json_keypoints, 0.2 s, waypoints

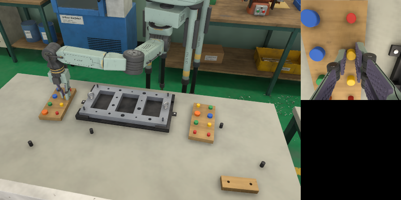R 726 -292 43, 0 0 -100, -39 92 0, 15. Base. Camera 1337 519 806, -67 -35 -66, -47 88 1
{"arm": {"points": [726.3, -291.6, 162.7, 733.4, -308.0, 42.7, 719.4, -275.5, 42.7]}, "base": [0.0, 0.0, 0.000]}

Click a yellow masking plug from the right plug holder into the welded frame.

{"arm": {"points": [726.4, -291.6, 163.8, 730.5, -301.0, 43.8, 722.7, -282.5, 43.8]}, "base": [0.2, 0.8, 0.000]}
